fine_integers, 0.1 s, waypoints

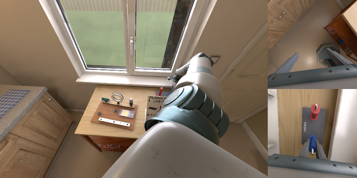R 225 -872 872, 0 0 -100, 51 -86 0, 24. L 464 331 1056, 0 0 -100, 0 -100 0, 128. Base. Head -51 47. Camera 104 -64 1670, 43 -53 -73, -78 -63 0
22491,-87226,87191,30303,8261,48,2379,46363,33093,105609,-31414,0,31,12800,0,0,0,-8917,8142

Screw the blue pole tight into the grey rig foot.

22385,-87286,87223,30251,-8418,13,46,46300,33091,105611,-31426,2,15,12800,31,38,0,-8768,8168
